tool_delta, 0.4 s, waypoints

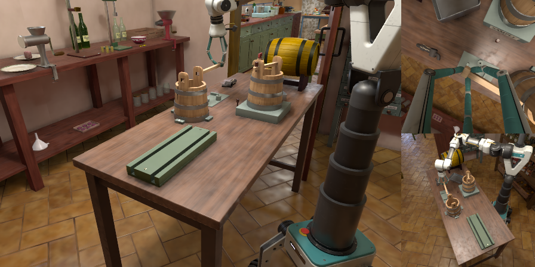R 98 331 1440, 11 98 14, -59 18 -79, 18, tips 0 -18 199, 12 6 199, -13 7 198. Base. Camera 517, 0 45 89, 100 0 0

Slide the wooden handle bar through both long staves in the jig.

R496502492499497488485t500521493i487482492m513483493
